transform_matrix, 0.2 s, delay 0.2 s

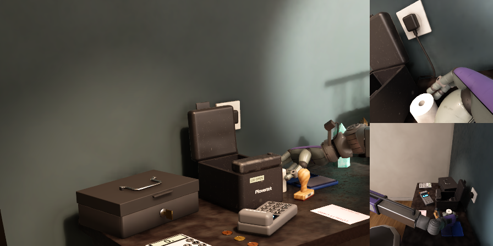R 560 -609 45, 64 57 -51, 67 -74 0, 53, tips 15 13 122, 24 81 123, 6 81 123, -9 32 78, -18 32 71. Camera 455 1037 492, 21 -96 -18, -98 -21 -5
matrix: 0.381 0.668 0.639 0.560 0.344 -0.744 0.573 -0.609 0.858 0.002 -0.513 0.045; gripper: 0.053; thumb: 0.015 0.013 0.122; index: 0.024 0.081 0.123; middle: 0.006 0.081 0.123; ring: -0.009 0.032 0.078; little: -0.018 0.032 0.071

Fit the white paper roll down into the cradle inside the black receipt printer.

matrix: 0.381 0.668 0.639 0.561 0.344 -0.744 0.573 -0.608 0.858 0.002 -0.513 0.043; gripper: 0.050; thumb: 0.015 0.015 0.122; index: 0.024 0.079 0.123; ring: -0.009 0.031 0.077; little: -0.018 0.033 0.071
